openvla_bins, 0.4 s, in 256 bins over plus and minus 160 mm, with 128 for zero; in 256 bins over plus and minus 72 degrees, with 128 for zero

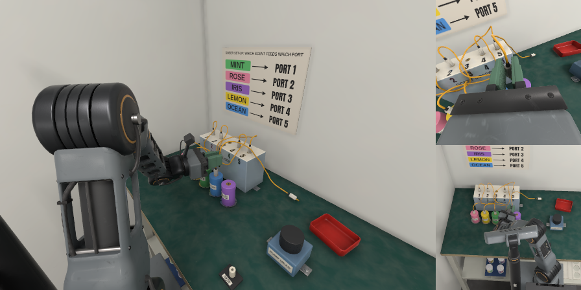R -2 44 644, 92 -18 34, 38 45 -81, 14. Base. Camera 530, -2 -88 -47

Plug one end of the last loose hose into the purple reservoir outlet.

120 146 143 126 127 124 0 128 128 128
